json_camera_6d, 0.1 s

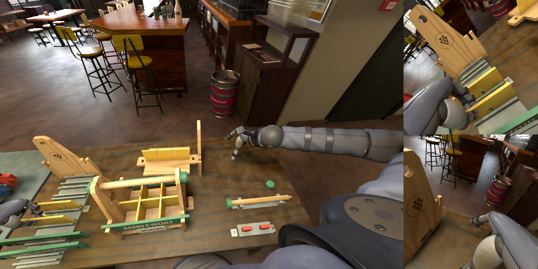R 130 57 676, -38 66 65, -6 -71 70, 96, tips 15 -12 123, 24 105 125, 7 106 126, -10 41 66, -21 39 59. L -572 290 513, 0 70 71, 9 71 -70, 1, tips 15 -39 124, 23 -55 125, 6 -55 125, -10 -41 58, -21 -40 52. Base. Camera 657, 0 -70 -72
{"right": {"position": [0.130, 0.057, 0.676], "rotation": [-0.922, -0.231, -0.312, -0.057, -0.715, 0.697], "gripper": 0.096, "thumb": [0.015, -0.012, 0.123], "index": [0.024, 0.105, 0.125], "middle": [0.007, 0.106, 0.126], "ring": [-0.010, 0.041, 0.066], "little": [-0.021, 0.039, 0.059]}, "left": {"position": [-0.572, 0.290, 0.513], "rotation": [0.996, -0.063, 0.065, 0.090, 0.712, -0.696], "gripper": 0.001, "thumb": [0.015, -0.039, 0.124], "index": [0.023, -0.055, 0.125], "middle": [0.006, -0.055, 0.125], "ring": [-0.010, -0.041, 0.058], "little": [-0.021, -0.040, 0.052]}, "base": [0.000, 0.000, 0.000]}

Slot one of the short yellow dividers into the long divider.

{"right": {"position": [0.131, 0.057, 0.676], "rotation": [-0.922, -0.231, -0.312, -0.057, -0.715, 0.697], "gripper": 0.096, "thumb": [0.015, -0.012, 0.124], "index": [0.024, 0.106, 0.124], "middle": [0.006, 0.106, 0.126], "ring": [-0.010, 0.041, 0.066], "little": [-0.021, 0.039, 0.059]}, "left": {"position": [-0.572, 0.290, 0.513], "rotation": [0.996, -0.063, 0.065, 0.091, 0.712, -0.696], "gripper": 0.000, "thumb": [0.018, -0.062, 0.115], "index": [0.021, -0.044, 0.121], "middle": [0.005, -0.045, 0.120], "ring": [-0.010, -0.042, 0.056], "little": [-0.021, -0.041, 0.051]}, "base": [0.000, 0.000, 0.000]}
